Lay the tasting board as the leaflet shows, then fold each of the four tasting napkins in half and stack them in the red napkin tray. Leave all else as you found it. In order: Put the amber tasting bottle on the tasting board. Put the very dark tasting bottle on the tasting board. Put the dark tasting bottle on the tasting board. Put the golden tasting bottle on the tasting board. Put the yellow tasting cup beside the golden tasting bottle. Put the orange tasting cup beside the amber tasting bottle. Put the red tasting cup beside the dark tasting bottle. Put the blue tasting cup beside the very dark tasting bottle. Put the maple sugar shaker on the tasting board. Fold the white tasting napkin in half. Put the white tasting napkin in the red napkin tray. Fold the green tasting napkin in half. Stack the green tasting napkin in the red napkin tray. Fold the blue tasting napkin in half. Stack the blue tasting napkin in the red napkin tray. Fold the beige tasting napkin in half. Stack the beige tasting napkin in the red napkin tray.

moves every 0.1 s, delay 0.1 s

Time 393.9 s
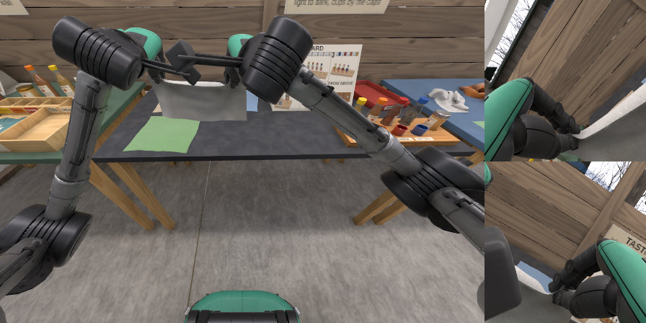C547 R494541351482579559496440580000t516541625i527549625m507551627r489543556l478542551e577560294 L447541361472575560494561421000t513466626i524455624m507453625r490456555l478458551e411580279 E500538

Lt505465486i496510495m499512493e465465496
Lt506463483i496513493m501513492e469464496
Lt507461482i496515493m500514491e473464495
Li495515493e476464494
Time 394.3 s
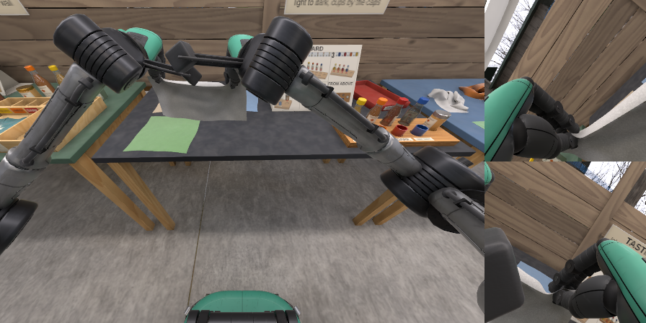C547 R494541351482579559496440580000t516541625i527549625m507551627r489543556l478542551e577560294 L447541361472575560495561421000t513464626i524453624m506453625r490456555l478458551e396565278 E500538

Le480464494
Li494512494e483465493
Le486467493
Le489468493
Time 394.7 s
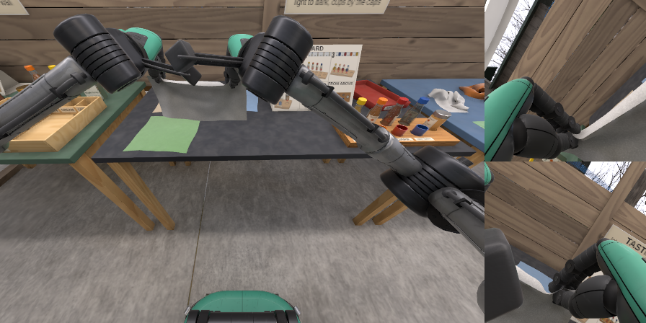C547 R494541351482579559496440580000t516541625i527549625m507551627r489543556l478542551e577560294 L447541361472575560495561421000t513464626i524454624m506453625r490456555l478458551e388551276 E500538

Li494514493e492469494
Le494470494
Le494473493
hold
